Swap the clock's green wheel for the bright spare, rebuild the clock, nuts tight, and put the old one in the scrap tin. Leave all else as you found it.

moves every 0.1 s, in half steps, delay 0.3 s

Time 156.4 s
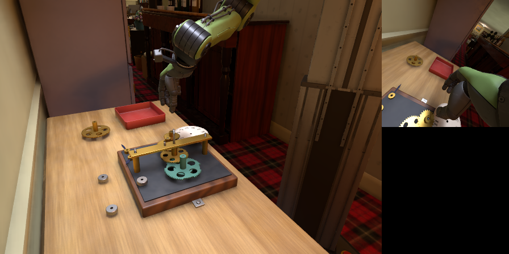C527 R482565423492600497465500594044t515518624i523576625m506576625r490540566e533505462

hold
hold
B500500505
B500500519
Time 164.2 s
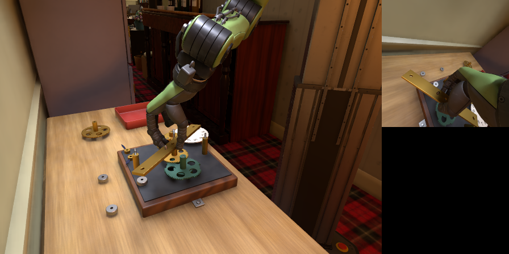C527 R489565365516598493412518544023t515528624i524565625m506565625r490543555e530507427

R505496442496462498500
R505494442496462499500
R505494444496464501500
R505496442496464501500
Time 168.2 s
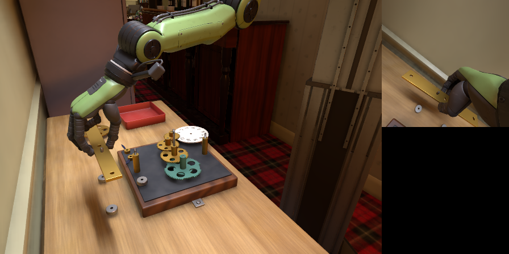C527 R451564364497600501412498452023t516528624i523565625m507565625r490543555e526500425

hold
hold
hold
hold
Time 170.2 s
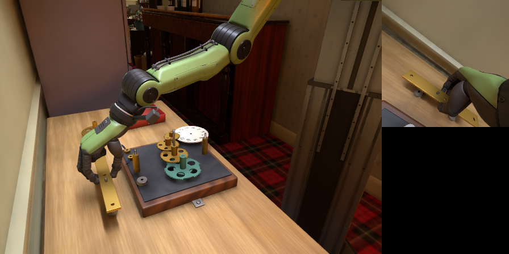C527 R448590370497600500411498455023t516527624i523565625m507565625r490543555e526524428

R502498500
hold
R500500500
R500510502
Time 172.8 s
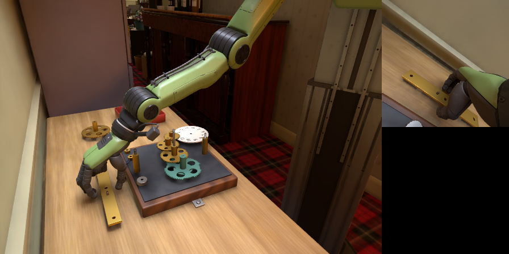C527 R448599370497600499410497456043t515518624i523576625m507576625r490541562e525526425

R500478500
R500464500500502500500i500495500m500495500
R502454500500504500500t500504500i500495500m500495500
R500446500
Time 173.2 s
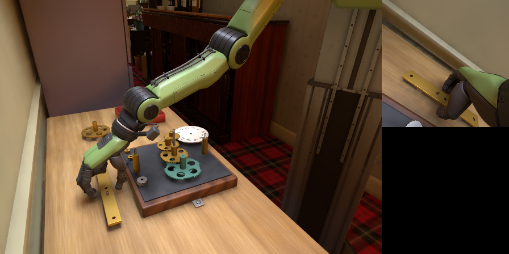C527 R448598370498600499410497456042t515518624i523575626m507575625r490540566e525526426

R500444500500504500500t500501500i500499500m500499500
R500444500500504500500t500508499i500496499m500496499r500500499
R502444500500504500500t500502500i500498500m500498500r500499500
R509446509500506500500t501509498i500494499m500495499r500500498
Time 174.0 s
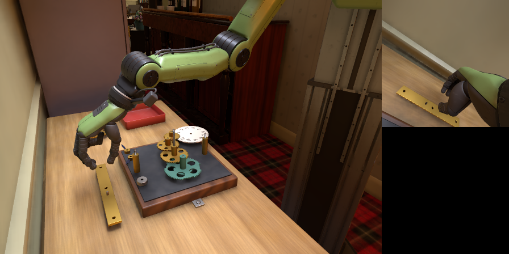C527 R448578371497600498408497461022t515529624i523565625m507565625r490540565e526529432

R570500582500512498500
R572506584500510498500
R572510584500510500500
R570510582500508500500
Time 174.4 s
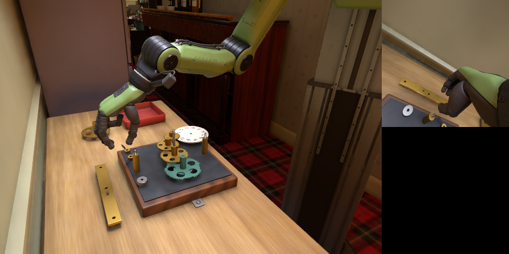C527 R459572383497600499405497468027t515526624i523568625m507568625r490540566e533535446

R569512579502508498500
R562510570
R553512561
R539524543500498500500
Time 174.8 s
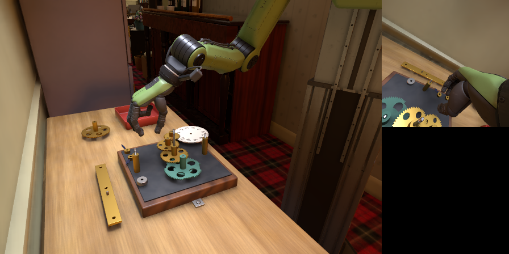C527 R473574401497600499403496475028t515525624i523568625m507568626r490540566e542537467

R525536525500494500500
R511538511500492498500
R504532502500494500500
R500520498500496500500
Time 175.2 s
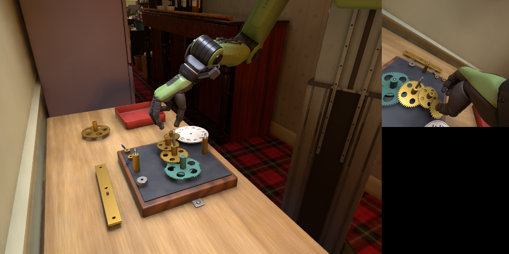C527 R484576414497600499403497476028t515525624i523568625m507568626r490540566e548534484

hold
hold
hold
R500498500
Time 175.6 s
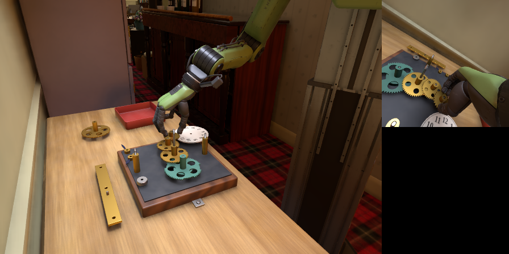C527 R485583415497600499404497472028t515525624i523568625m507568626r490540566e551534485

R498496500500502500500
hold
hold
R500500500
hold
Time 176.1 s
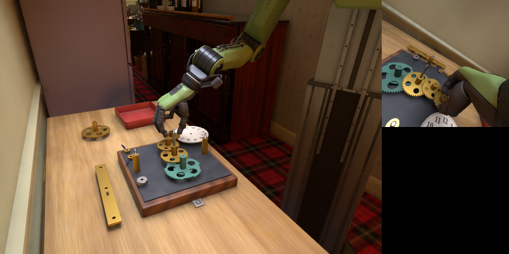C527 R485583415498600499404497473028t515525624i523568625m507568626r490540566e551534485

Rt500505500i500497500m500495500
Ri500496500
Rt500505500m500494500
Rt500505500i500496500m500494500
Ri500496500m500494500
Rt500504500m500494500
Rt500505500i500496500m500494499
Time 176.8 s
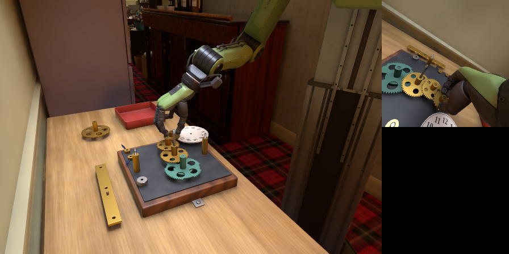C527 R485583415498600499404497473019t515530624i523565625m507563626r490540566e551534485

Rt499500500i500496500m500499499
Ri500496500
Rt500504499i500501500m499497499
Rt501512497i500498499m499494498r500500498
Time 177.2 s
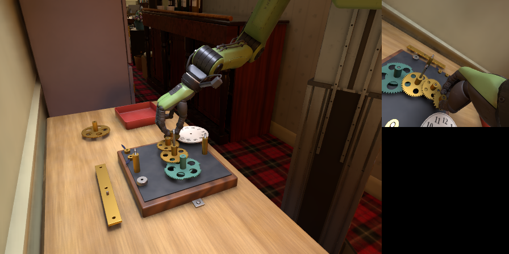C527 R485583415498600499404497473011t515533625i523561625m507557626r490540566e551534485

Rt502518495i499495498m499491497r500500497
Ri499493498
Ri498492497r500500497
R498496498t502517494i498490497r500500497
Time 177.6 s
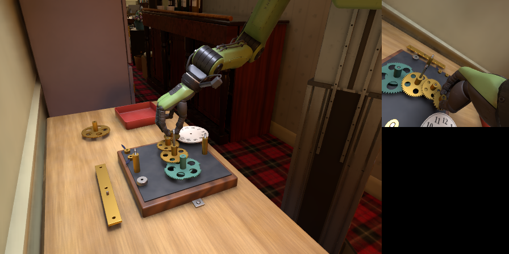C527 R485583415498600499404497473009t515534625i524560625m506556626r490540566e551534485

R498486498500502500500t502519493i498489496
R500472498500506500500t503520492m500495497r500500497
R500456498500510500500
R500448498500512500500r500501497
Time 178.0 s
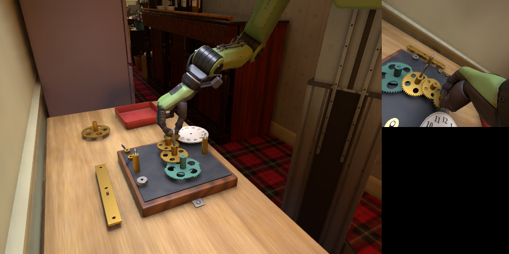C527 R485583415498600499404497473005t515536625i523560625m506552624r490540562e551534485

R499444496500514500500
R501444494500514500500t502518493i497487495m500496498r500501498
R502442484t502511496i498489496m500499500r500501498
R506440469500500500500t502513495i497488495
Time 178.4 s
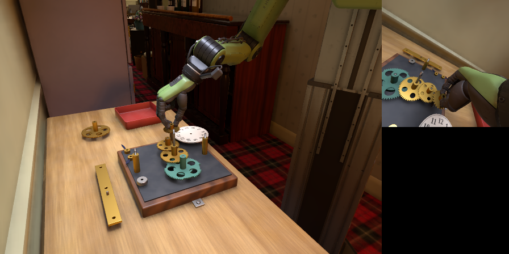C527 R485575415498600499402497479003t515538624i524560626m506552624r490541559e548533485

R509438443500486500500t502515495i498487495m500498500r500501499
R514444421500476500500t502517494i497486495m500497499
R516458409500468500500
R516478407500464500500t503518493i497485494m500496498
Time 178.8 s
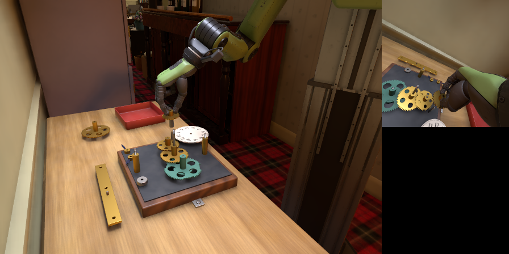C527 R486563412497600499401497484004t515538624i524561626m506552624r490542556e545534481

R516506409500462500500
R516530409500462500500
R516546409500462500500
R516554407500464500500
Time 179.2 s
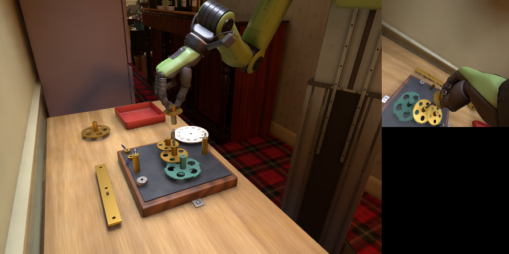C527 R488555395497600499407497464003t515538624i524561626m506552624r490543556e546539462

R518560408498468500500
R518562408498470500500i497484494m500497499
R515560411498474500500
R515558415498476502500
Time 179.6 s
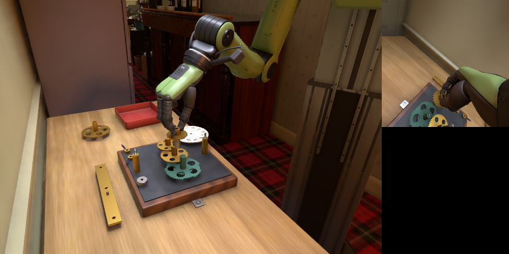C527 R491563376498600499420498441003t515538624i524561625m506551624r490543556e553542446

R513558431498482502500
R511558449500488500500
R505558474500494500500
R503556490
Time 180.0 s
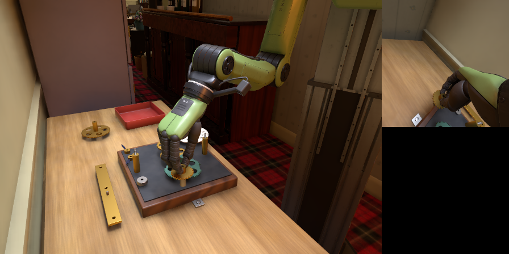C527 R494575358498600498433498426003t515538624i524561625m506551624r490543556e557542433

R502544500
R502528500
R500512500
Ri496483493m500498499
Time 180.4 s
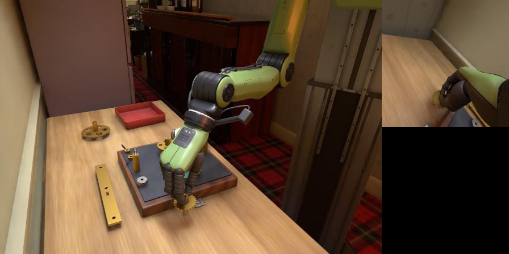C527 R496587351498600498437498422003t515538624i524561625m506551624r490543556e557541428

R500500502
hold
hold
hold
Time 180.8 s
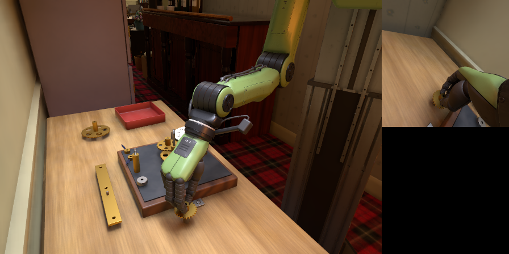C527 R496591351498600498437497422003t515538624i524561625m506551624r490543556e557541428

Rt501509497i499491497m500499500
Rt499500500i501500500m500500501
Rt500499500i500502500m500502500
Rt500498500i499503500m500503500
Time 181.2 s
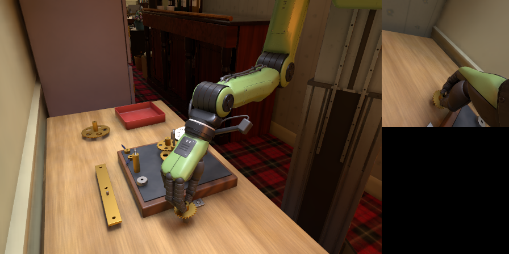C527 R496591351498600498437497422003t515538624i523561625m506551624r490543556e557541428

Rt500497500i499504500m500505500
Rt500492500i500507500m500513500r500499502
Rt500491500i500507500m500513501r500499505
Ri501503500r500497506
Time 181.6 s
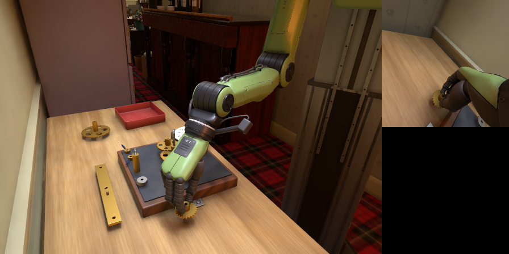C527 R496591351498600498437497422007t515536624i523563626m506553624r490543556e557541428

Rt500496500i501499500r500498506
Rm500502500r500499505
hold
hold
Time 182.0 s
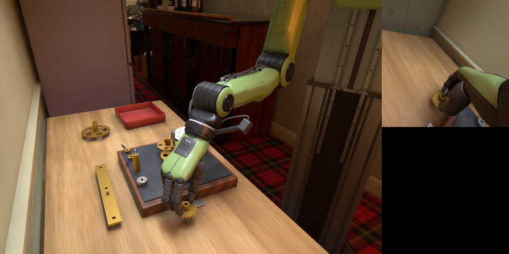C527 R496591351498600498437497422026t515528624i523570626m506566625r490541560e557541428

Rr500500501
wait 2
R500488498
R500474500
R499458510500502500500
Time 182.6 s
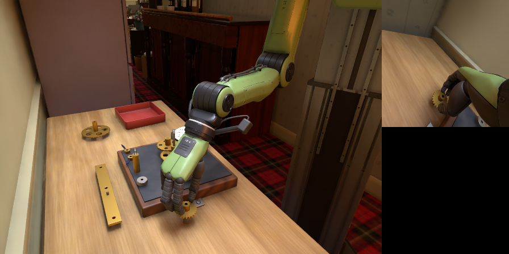C527 R496591351498600498437497422027t515526624i524568626m506568625r490540566e557541428

R495454524500506500500
R490454545500512500500
R486458565500518500500
R481460582500522500500
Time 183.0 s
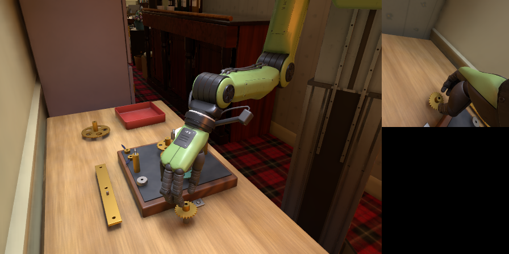C527 R496585352498600498436497423027t515526624i524568626m506568625r490540566e558541429

R478458590500526502500
R478458594500528502500
R478458594500530500500
R478460594500532500500
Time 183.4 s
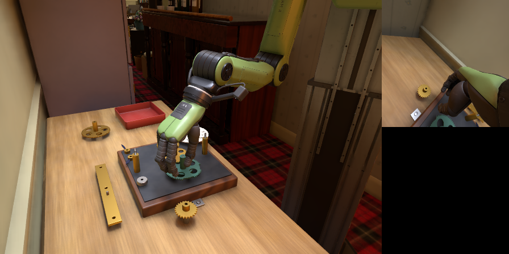C527 R492576366498600498427497432027t515526624i524568626m506568625r490540566e557543438

R478466592500532502500
R479486586500530502500
R480510580502526500500
R483538570502518500500
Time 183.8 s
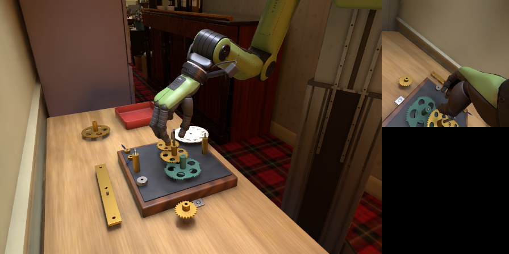C527 R488568385496600497414495450027t515526624i524568626m506568625r490540566e553542455

R486556559500510500500
R491562541
R495556524500498500500
R497544510500496500500
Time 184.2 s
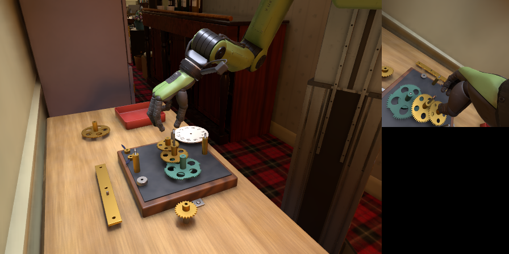C527 R484572401495600498407495464027t515526624i524568626m506568625r490540566e549539471

R500532502500496500500
R500518500
R500506500500498500500
hold
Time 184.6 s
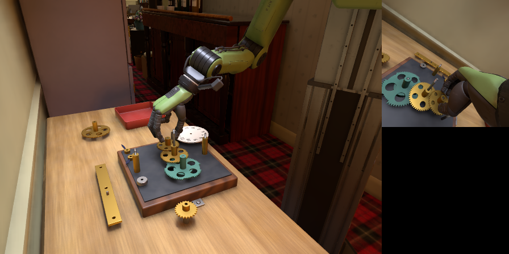C527 R483582405495600498407495464027t515526624i524568626m506568625r490540566e551537477

hold
hold
R498498498
hold
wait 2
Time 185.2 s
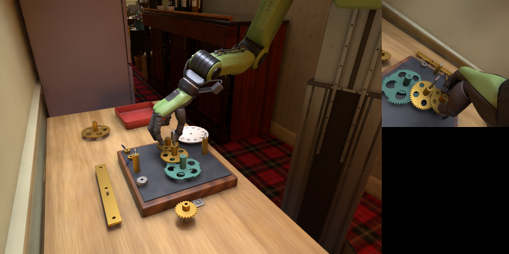C527 R483584405495600498407495463027t515526624i524568626m506568625r490540566e552538476

Rt500505500i500494500m500495500
hold
Ri500494500m500495500
Rt500504500i500494500m500495500
Rt500503500i500494500m500495500
Rt500504500i500494500m500495500
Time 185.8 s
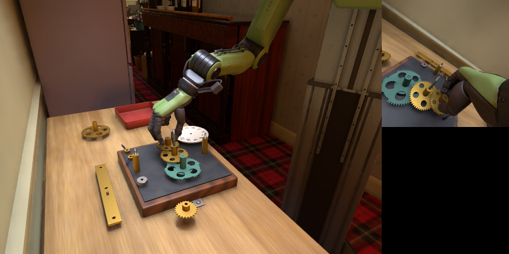C527 R483583405495600498407495463020t515529624i524564626m506564625r490540566e551538476

Rt500504500i500493500m500495500
Rt500501500i499498500m500499500
Rt501508498i498495498m500496498r500500499
Rt502516494i497492496m500493496r500500497
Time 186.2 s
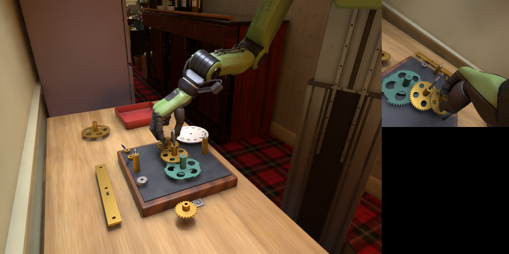C527 R483583405495600498407495463011t515533624i524558626m506559626r490540566e551538476

Rt502522492i498489495m499490495
R500500502500500500500r500500497
Ri498488495m499489495r500500497
Rm500491496
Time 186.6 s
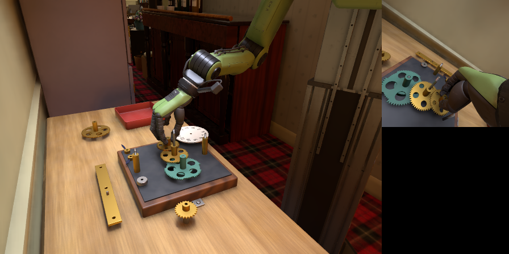C527 R483583405495600498407495463008t515534624i524556626m506558625r490540565e551538476

R500492500500502500500r500500497
R500482500
R500468500500504500500t504520493i496489496r500501497
R500458500500506500500
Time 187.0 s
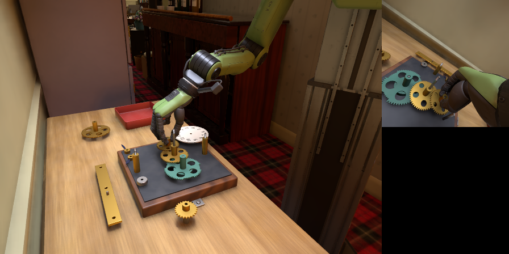C527 R483584405495600498407495463005t514536624i525555625m505556625r490540561e551538476

R500450500500508500500
R500450500500508500500i497487495r500501499
R498454500500508500500
R494462499500510500500
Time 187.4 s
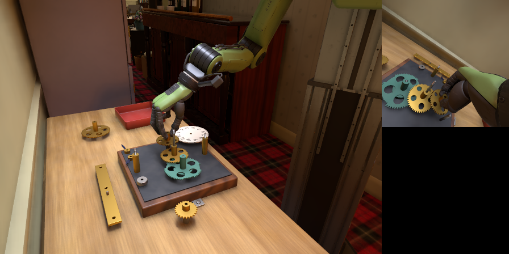C527 R483578405495600498406495465005t514536624i524556626m506556625r490541558e550537477

R482476498500510500500r500501499
R470494496500508500500
R456516494502508500500
R444530495502508500500
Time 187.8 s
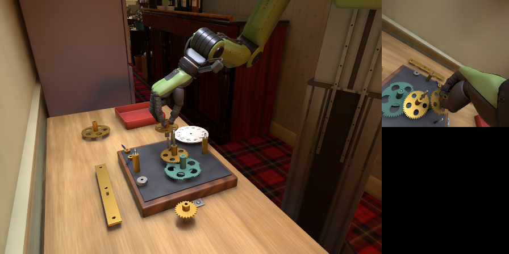C527 R482569405495600498404494471005t515536624i525556626m506556625r490542557e546536476

R438538494500506500500
R440540496500506502500
R454540498500502502500
R474540499500498500500
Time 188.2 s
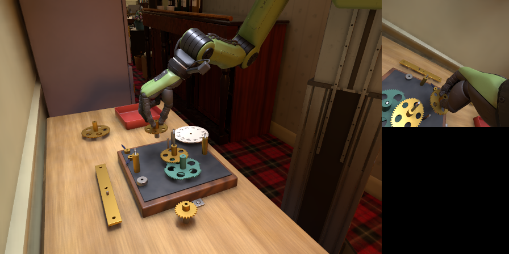C527 R474571404495600499403495477005t514536624i525556626m506556625r490543556e542536472

R490536501500496500500
R498526502500496502500
R502514502
R502506500500498500500
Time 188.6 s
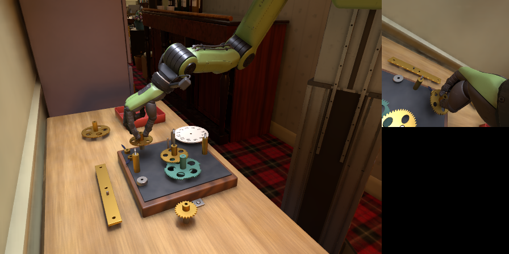C527 R464580403495600499402495479005t514536624i525556626m506556625r490543556e539536467

hold
hold
hold
Rt502510497i498493498m500495498
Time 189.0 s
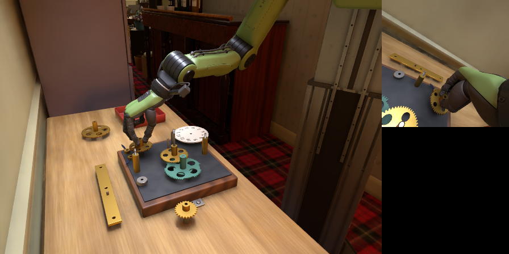C527 R464584404495600499403495476005t514536624i525555626m506556625r490543556e539536467

Rt501500500i500499500m500499500
Rt500499500i500502500m500502500
Rt500498500i500503500m500503500
Rt500497500i500504500m500504500
Rt500492500i500510499m500508500r500499502
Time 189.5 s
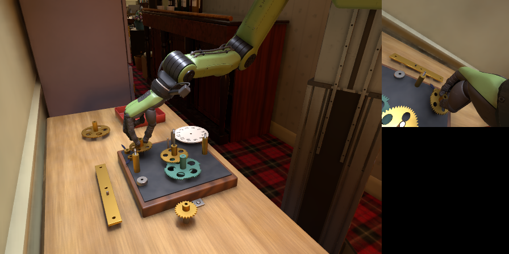C527 R464583404495600499403495476006t514535624i525556626m506557625r490543556e539536466

Rt501491500i499510499m500509500r500499505
Rt501495500r500498507
Ri499503500r500498506
Rr500499505
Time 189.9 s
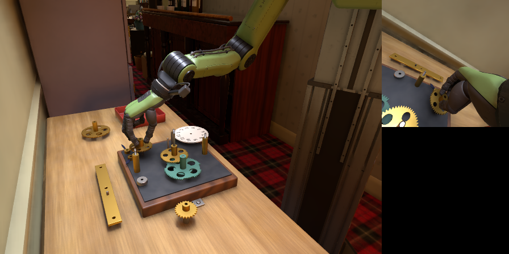C527 R464584404495600499403495476015t514531624i525561626m506561625r490542556e539536466

hold
hold
R500488500500502500500r500500501
R500474500500504500500
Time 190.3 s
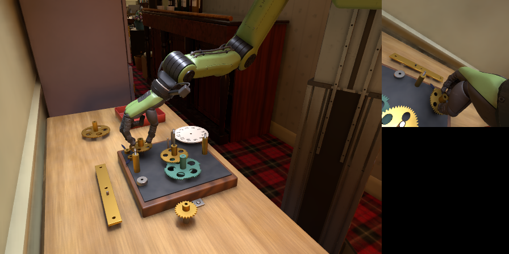C527 R464584404495600499403495476027t515526624i524568625m506568625r490540564e539536466

R504462499500504500500
R515462494
R532472488500494500500
R551488482500486500500
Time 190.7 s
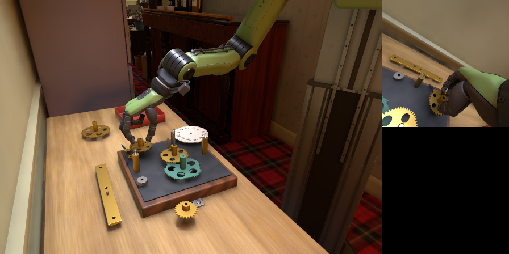C527 R464581404495600499403495478027t515526624i524568625m506568625r490540566e539536467

R568498476500478500500
R578504472500474500500
R576506471500474500500
R564510476500476500500
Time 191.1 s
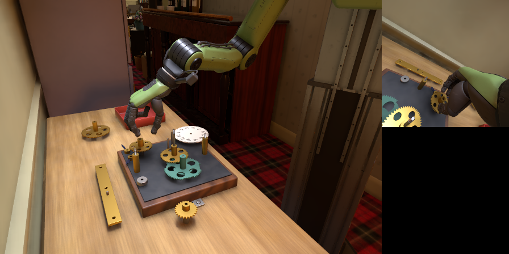C527 R470576402495600499404494474027t515526624i524568625m506568625r490540566e541537468

R545522482500482500500
R528534489500488498500
R513536496500494498500
R504530497500496500500
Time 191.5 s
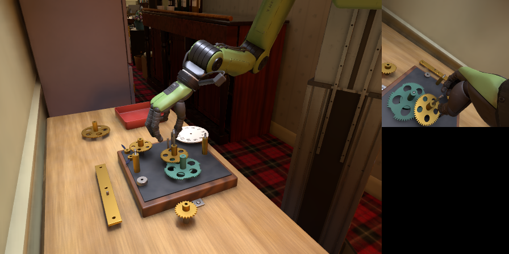C527 R485576397495600498410494457027t515526624i524568625m506568625r490540566e551540469

R502518498
hold
R500502500
hold
